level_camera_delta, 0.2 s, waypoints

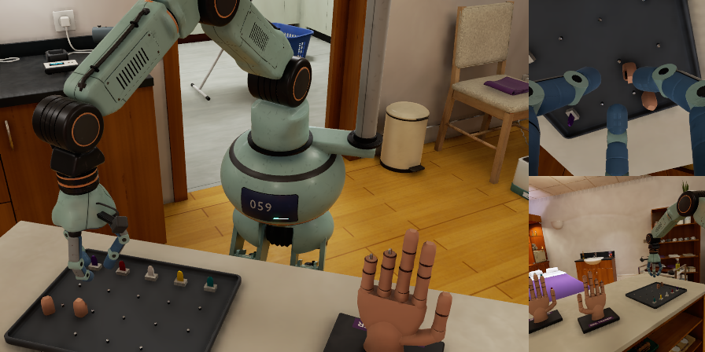R -275 561 719, 1 100 -1, -93 0 -37, 29, tips 0 -23 147, 20 11 146, -19 11 146. Base. Camera 684, 1 48 88, 100 -1 0

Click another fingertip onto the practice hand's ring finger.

R468534506500499501499t500500500i500499500m500500500 B500499500
